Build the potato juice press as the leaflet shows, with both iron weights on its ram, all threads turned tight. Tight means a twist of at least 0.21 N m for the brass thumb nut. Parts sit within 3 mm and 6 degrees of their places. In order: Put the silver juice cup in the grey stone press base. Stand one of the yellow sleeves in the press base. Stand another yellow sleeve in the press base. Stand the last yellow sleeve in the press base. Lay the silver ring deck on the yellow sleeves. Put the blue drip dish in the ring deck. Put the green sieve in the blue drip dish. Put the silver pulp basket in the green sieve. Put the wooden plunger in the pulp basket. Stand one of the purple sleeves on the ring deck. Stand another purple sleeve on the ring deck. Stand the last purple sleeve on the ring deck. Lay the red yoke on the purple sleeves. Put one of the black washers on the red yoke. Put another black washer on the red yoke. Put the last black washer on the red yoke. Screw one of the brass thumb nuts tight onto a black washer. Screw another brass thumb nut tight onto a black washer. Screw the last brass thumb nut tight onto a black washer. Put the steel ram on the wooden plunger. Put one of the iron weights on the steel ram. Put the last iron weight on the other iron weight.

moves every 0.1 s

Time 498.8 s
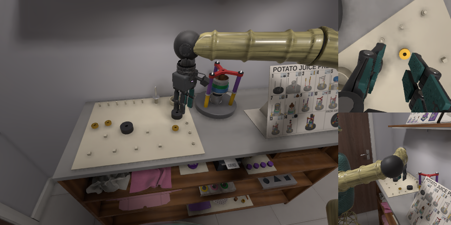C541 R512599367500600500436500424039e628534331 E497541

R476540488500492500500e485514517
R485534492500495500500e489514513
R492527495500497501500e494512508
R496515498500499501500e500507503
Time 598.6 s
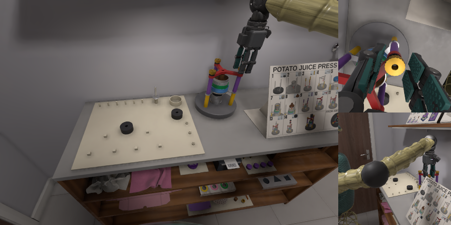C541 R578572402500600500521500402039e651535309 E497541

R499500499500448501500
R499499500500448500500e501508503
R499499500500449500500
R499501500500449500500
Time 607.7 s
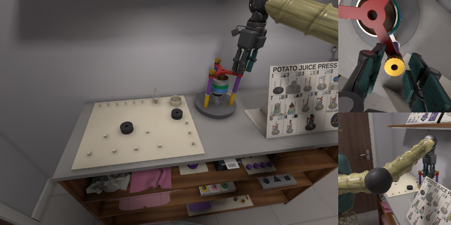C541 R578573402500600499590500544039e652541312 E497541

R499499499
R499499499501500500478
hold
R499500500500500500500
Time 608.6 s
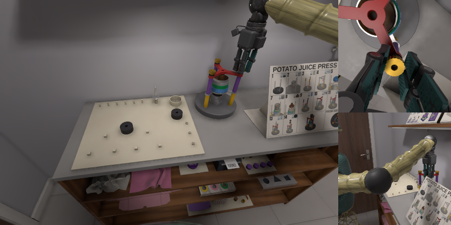C541 R578573402500600500590500544026e652541312 E497541

R499499499500512500500
R499499499500532500500e500497499
R499499499500546500500
R499499499500551500500e499494498
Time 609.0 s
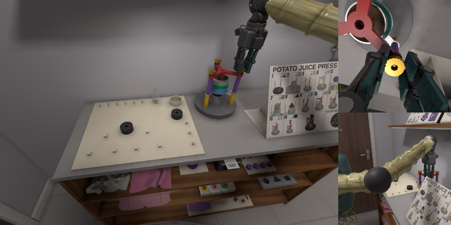C541 R578573402500600500600500505026e652540311 E497541

R499499499500552500500
R498499499500552500500e499495499
R498499499499552500500
R498499499499551500500e498494499
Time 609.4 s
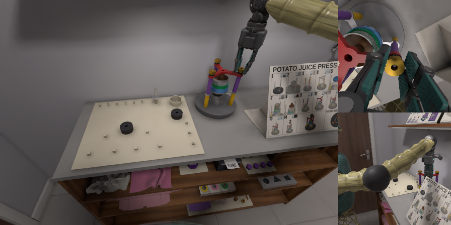C541 R578573402499600500575500434026e652538310 E497541

R498499499499552499500
R498499500499552499500e498493499
R498499500500551499500
R498499500500551500500e498493499
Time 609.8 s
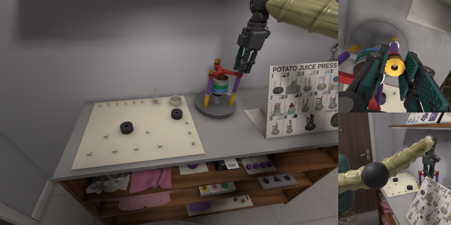C541 R578573402500600500507500400026e651534309 E497541

R498499500499552500500
R498499500499552500500e497492499
R498499500500551500500
R498499500500551499500e498494499
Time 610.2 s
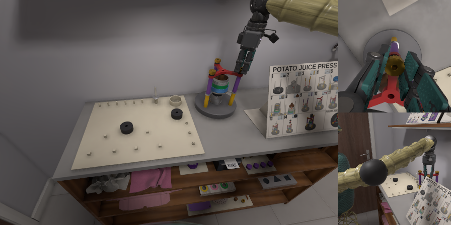C541 R578573402499600500435500424026e651531308 E497541

R498499500500551499500
R498499501500552500500e497491498
R498499501500552500500
R498499501500551500500e497492498
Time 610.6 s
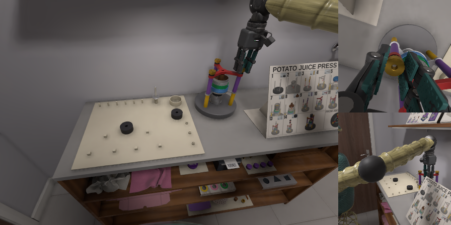C541 R578573402500600500400500491026e650527307 E497541

R498499501500551499500
R498499501500552499500e497491498
R498499501500552499500
R498499501500552499500e496489497
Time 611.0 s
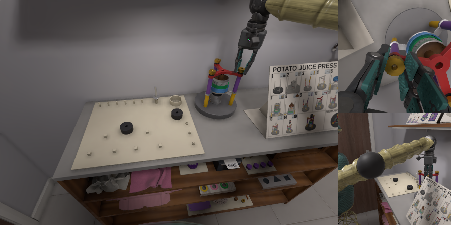C541 R578573402500600500422500563026e649523305 E497541

R498499500500551499500
R499499500500551499500e496490497
R499499500500552499500
R498499500500552499500e495489498
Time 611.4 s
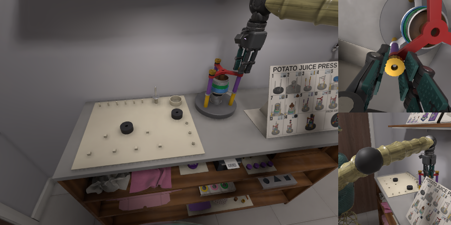C541 R578573402500600500489500599026e647519304 E497541

R498499500500549500500
R498499500500546500500e494489498
R498499500500536500500
R498499500500522500500
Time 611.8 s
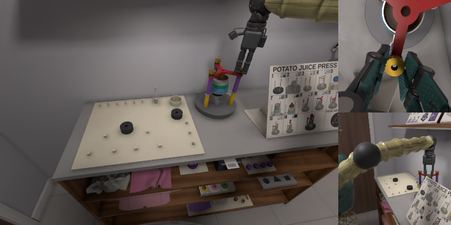C541 R578573402500600500552500585026e645514302 E497541

R498499500500510500513
hold
hold
hold
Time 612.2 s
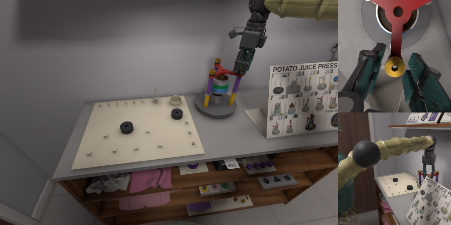C541 R578573402500600500559500580039e645513302 E497541

R500499500500488500500e502505502
R500499500500468500500
R500500499500454500500e506513504
R500500499500449500500
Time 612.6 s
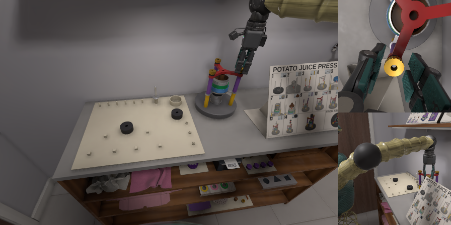C541 R578572402500600500532500595039e646516303 E497541

R500501500500448500500e505513504
R499500500500449500500
R499500500500449500500e504512504
R499499500500448500500
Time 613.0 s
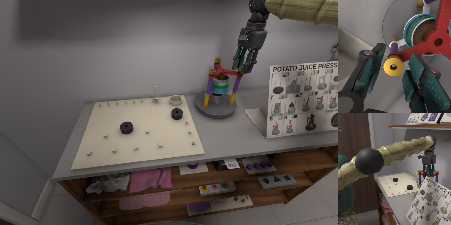C541 R578572402500600501448500586039e648521305 E497541

R500500499500448500500e504512504
R500499500500449501500
R500500500500449500500e504511503
R499500500500449500500
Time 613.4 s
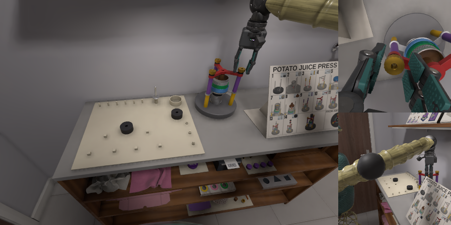C541 R578572402500600501403500525039e649526306 E497541

R499500499500448500500e502510504
R499499500500449500500
R500500500500449500500e502510504
R499500500500449500500
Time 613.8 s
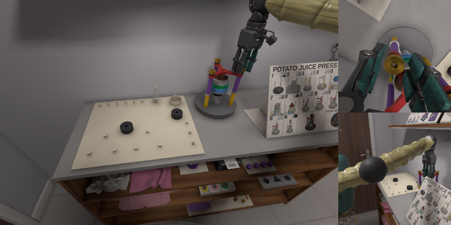C541 R578572402500600500413500450039e650530308 E497541

R499500499500448501500e502509503
R499499499500448501500
R500499500500449500500e502508502
R500500500500449500500
